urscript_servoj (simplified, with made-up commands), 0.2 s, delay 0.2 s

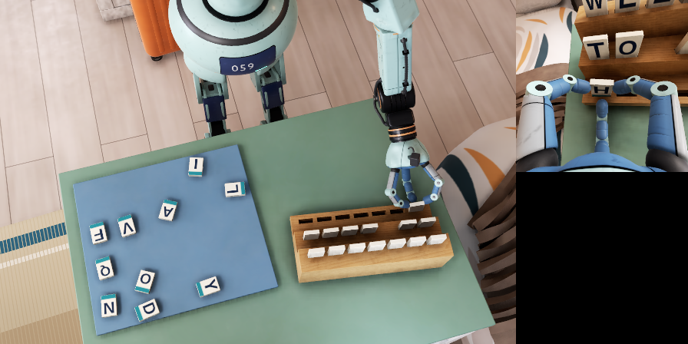R joints -36 53 110 44 -50 117, 570 264 43, 86 -1 -52, -34 -76 -55, 29, tips 0 -26 133, 21 13 134, -14 8 130. Torso joints 316. Base. Camera 939 -200 1291, -39 10 -91, 26 97 0
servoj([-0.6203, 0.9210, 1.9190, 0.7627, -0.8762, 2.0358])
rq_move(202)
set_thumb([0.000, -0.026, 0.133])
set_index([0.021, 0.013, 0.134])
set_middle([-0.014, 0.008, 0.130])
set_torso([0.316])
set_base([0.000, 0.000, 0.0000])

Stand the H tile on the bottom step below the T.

servoj([-0.6368, 0.8999, 1.8837, 0.9161, -0.7637, 1.8274])
rq_move(230)
set_thumb([0.000, -0.021, 0.131])
set_index([0.016, 0.006, 0.130])
